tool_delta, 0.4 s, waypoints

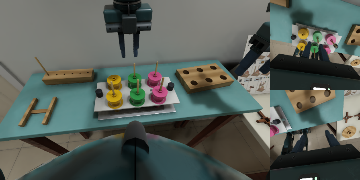R 334 221 261, 0 100 0, 99 0 12, 68. L -17 208 327, 0 100 0, 99 0 12, 26. Base. Head 0 50. Camera 418, 0 77 64, 100 0 0

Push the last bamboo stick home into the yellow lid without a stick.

R500500500 L552348480500500500500 B500500500
